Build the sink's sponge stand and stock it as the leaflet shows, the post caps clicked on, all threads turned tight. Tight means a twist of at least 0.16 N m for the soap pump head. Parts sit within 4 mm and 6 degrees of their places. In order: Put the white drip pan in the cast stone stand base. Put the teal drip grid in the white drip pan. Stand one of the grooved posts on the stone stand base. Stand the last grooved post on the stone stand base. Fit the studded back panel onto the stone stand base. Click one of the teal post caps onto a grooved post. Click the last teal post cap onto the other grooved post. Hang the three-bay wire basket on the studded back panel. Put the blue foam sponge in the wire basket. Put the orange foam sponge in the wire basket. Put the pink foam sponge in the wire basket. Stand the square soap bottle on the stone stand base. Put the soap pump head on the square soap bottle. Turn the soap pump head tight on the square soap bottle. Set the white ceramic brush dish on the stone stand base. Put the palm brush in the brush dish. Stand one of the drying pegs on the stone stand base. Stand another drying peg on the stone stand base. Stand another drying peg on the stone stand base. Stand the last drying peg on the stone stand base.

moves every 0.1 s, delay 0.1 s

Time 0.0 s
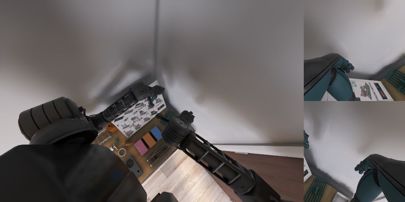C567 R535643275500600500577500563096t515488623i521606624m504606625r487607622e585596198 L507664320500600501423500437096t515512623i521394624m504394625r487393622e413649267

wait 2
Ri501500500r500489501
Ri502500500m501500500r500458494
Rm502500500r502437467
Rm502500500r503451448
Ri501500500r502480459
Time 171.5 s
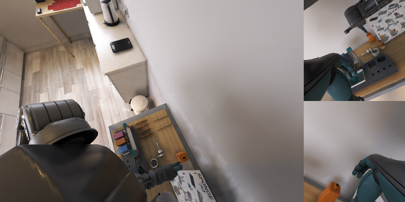C567 R527670222549587506584451525068t515505624i523588625m506589626r490541566e501633123 L417665205510599511417515446052t515487625i523419626m507420625r490460566e366612273

B495489547
B496491541
B497492535
B497493529
B497495522
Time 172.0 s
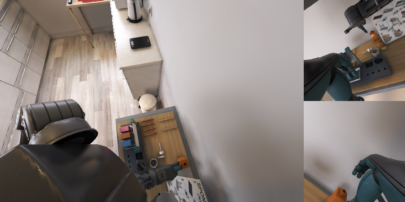C567 R529673224549587505584451522068t515505624i523588625m506589626r490541566e500637125 L419669210511599510415515449052t515487625i523419626m507420625r490460566e369615280

B498497515
B499499507
hold
hold
hold
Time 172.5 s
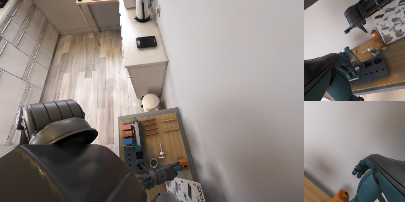C567 R531673224549587505584451523068t515505624i523588625m506589626r490541566e504636125 L422668209511599510416514448052t515487625i523419626m507420625r490460566e372615279

hold
R511509501498503505500
R523518502495506510500
R534522503491508514500
R538524502487508517500
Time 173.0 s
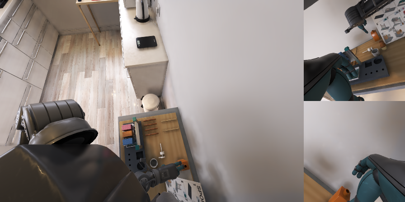C567 R536677225543590501588458521068t515505624i523588625m506589626r490541566e504638127 L422668209511599510416514448052t515487625i523419626m507420625r490460566e372615279

R540523502484507519500
R539520503483506519500
R531514503485504517500e510517536
R521509502489502513500
R511504500494500507500
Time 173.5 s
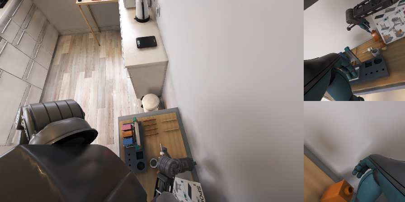C567 R554688225512595472598493517068t515505624i523588625m506589626r490541566e505646144 L422668209511599511416515448052t515487625i523419626m507420625r490460566e372615279

R503501500498500502500
R500500500
hold
hold
hold
R500509498
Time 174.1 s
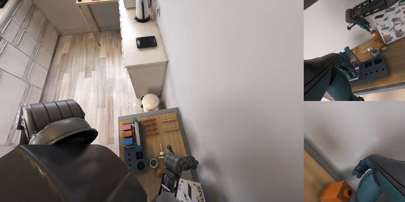C567 R556689225506594467599500516068t515505624i523588625m506589626r490541566e507648148 L422668209511599510416514448052t515487625i523419626m507420625r490460566e372615279

R499519495e507499492
R499526493e509498489
R501526492501500500500
R501522493501500501500
R501516494
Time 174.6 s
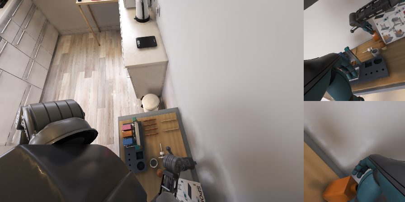C567 R556699223506594467599500516068t515505624i523588625m506589626r490541566e509647145 L422668209511599510416514448052t515487625i523419626m507420625r490460566e372615279

R501508497
R500503499
hold
Rt500505500i500495500m500495500
hold
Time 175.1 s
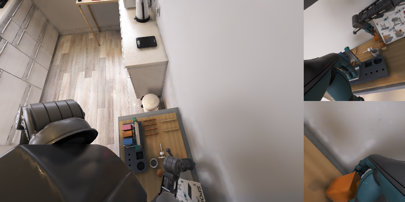C567 R557703221505594467599500517068t515505624i523588625m506588626r490541566e509647143 L422669209511599510416514448052t515487625i523419626m507420625r490460566e372615279

Rt500505500i500495500m500495500
Rt500504500i500495500m500495500
Rt500504500i500495500m500495500
Rt500504500i500495500m500494500
Rt500504500i500495500m500494500
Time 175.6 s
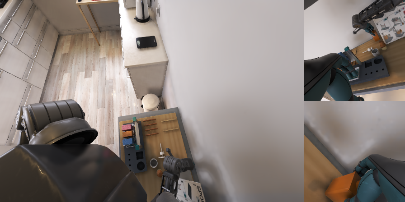C567 R557703221505594467599500517053t515512624i523580625m506580626r490541566e509647143 L422669209511599510416514448052t515487625i523419626m507420625r490460566e372615279

Rt500504500i500495500m500494500
Rt500499500i500495500m500499500
Rt500504500i500499500m500498499r500500499
Rt500510499i500498499m500497498r500500497
Rt501514498i500497499m500495498
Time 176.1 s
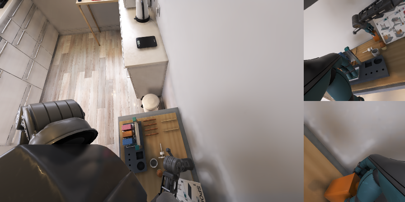C567 R557703221505594467599500517048t515512625i524575626m506576626r490541566e509647143 L422669209511599510416514448052t515487625i523419626m507420625r490460566e372615279

Ri500495499r500500497
Ri499493500m500493499r500500497
hold
Ri499493499r500500497
hold
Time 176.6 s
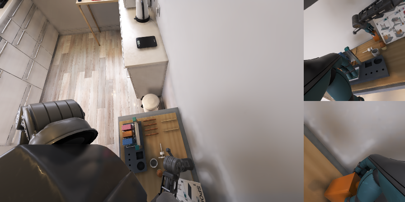C567 R557703221505594467599500517046t515515624i524575626m506576625r490541561e509647143 L422669209511599510416514448052t515487625i523419626m507420625r490460566e372615279

Rt500512499i500494499r500501497
hold
hold
R501500500t501513498i499495499r500501498
hold
hold
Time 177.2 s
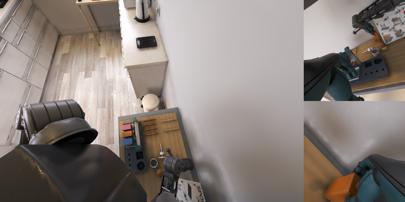C567 R557703221505594467599500517046t515514624i524575625m507575625r490542557e509647143 L422669209511599510416514448052t515487625i523419626m507420625r490460566e372615279

hold
R499487500
R496474501500498499500
R481471503499490498500
R464476504499481497500
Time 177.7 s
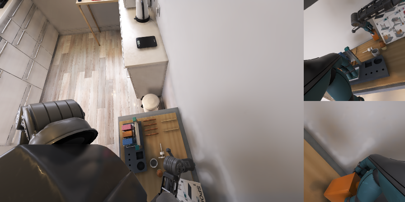C567 R557699221505594468599500517045t515515624i523575625m507575626r490542556e509646143 L422669209511599510416514448052t515487625i523419626m507420625r490460566e372615279

R450483504498474496500
R443488504498470495500e506487472
R439492503499468495500
R439494502499467496500
R440495500500466497500
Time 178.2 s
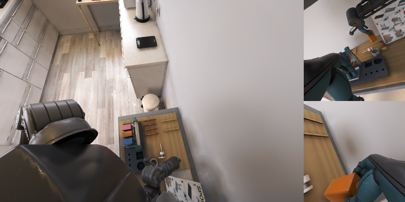C567 R532689223528592473580493560045t516515624i523575625m507575626r490542556e510640130 L422669209511599510416514448052t515487625i523419626m507420625r490460566e372615279

R441496499500466498500
R442499497500466498500
R443502497501466499500
R443503498502466499500e517496493
R445504501502467499500
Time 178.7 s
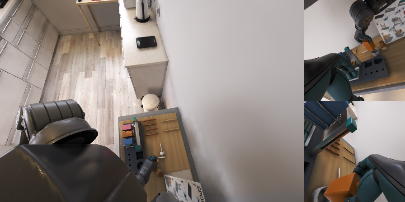C567 R501687223543590496529490595045t516515624i523575625m507575626r490542556e515634121 L422669209511599510416514448052t515487625i523419626m507420625r490460566e372615279

R453506511502471499500
R464509518502478499500
R479514518502487500500
R491516512501494500500
R498512505
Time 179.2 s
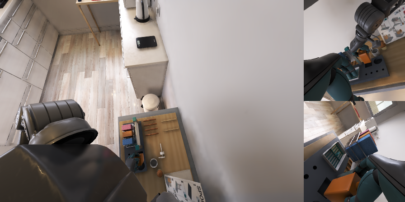C567 R480690229542589518486487598045t516515624i523575625m507575626r490542556e518637124 L422668209511599510416514448052t515487625i523419626m507420625r490460566e372615279

hold
hold
hold
R501500501
R500502502
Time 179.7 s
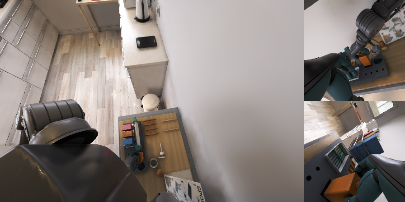C567 R478694231542589520483486598045t516515624i523575625m507575626r490542556e518638126 L422668209511599510416514448052t515487625i523419626m507420625r490460566e372615279

R500503502
R500503502
R500502502
R500503501
R500503500
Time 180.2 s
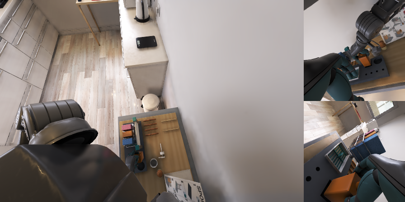C567 R478695232542589520483486598045t516515624i523575625m507575626r490542556e518639127 L422668209511599510416514448052t515487625i523419626m507420625r490460566e372615279

R500504500
R499503500
R497501500
R498500499500500502500
R502500500500500504500
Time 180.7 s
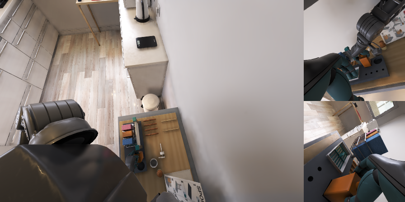C567 R478697232541589520483486598045t516515624i523575625m507575626r490542556e517639127 L422668209511599510416514448052t515487625i523419626m507420625r490460566e372615279

R506501500499500506500
R506501500499500507500
R505500499499500506500
R504500498
R502501498498500500500
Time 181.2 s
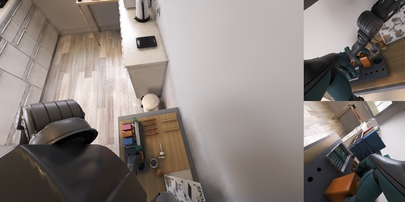C567 R480697231532593519484486598045t516515624i523575625m507575626r490542556e521638126 L422668209511599510416514448052t515487625i523419626m507420625r490460566e372615279

R500501501497500499500
R499501504495500499500
R500501505494500499500
R500501505493500499500
R499502504493500499500
